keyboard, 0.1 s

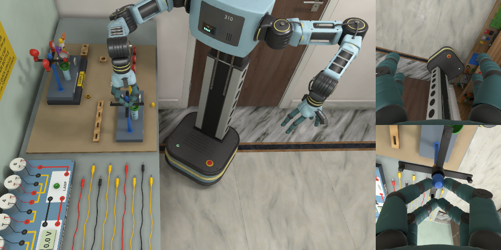R -151 893 788, 9 98 -20, 94 -2 33, 12, tips 18 -14 130, 19 14 130, -19 5 130, -19 -6 130. L 530 946 764, 0 100 0, -95 0 -33, 112, tips 19 66 131, 19 -66 131, -19 -66 131, -19 66 131. Base. Camera 1139, 7 79 61, 100 -8 0

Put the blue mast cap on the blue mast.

R> x12
